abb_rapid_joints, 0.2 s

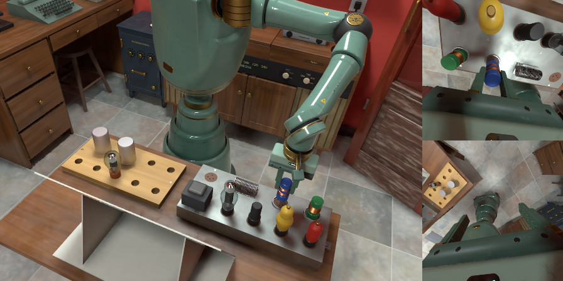R joints 135 41 -96 104 -102 127 -161, 398 -185 464, 0 0 -100, 0 -100 0, 110. L joints 88 114 -110 102 108 -73 35, 198 616 101, 0 -1 -100, 45 -89 1, 30. Torso joints 363. Base. Camera 761 914 768, -51 -55 -66, -76 65 6
T_ROB_R: MoveAbsJ [134.8,41.4,-96.3,103.9,-102.0,127.3,-160.9], vmax, fine, tool0;
T_ROB_R: g_MoveTo 110.0;
T_ROB_L: MoveAbsJ [87.8,113.9,-110.3,102.2,108.5,-73.4,35.2], vmax, fine, tool0;
T_ROB_L: g_MoveTo 29.9;
Set_torso [362.8];
Set_base [0.0,0.0,0.0];

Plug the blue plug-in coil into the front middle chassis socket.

T_ROB_L: MoveAbsJ [87.7,113.5,-111.3,102.0,107.6,-71.9,35.1], vmax, fine, tool0;
T_ROB_L: g_MoveTo 22.9;
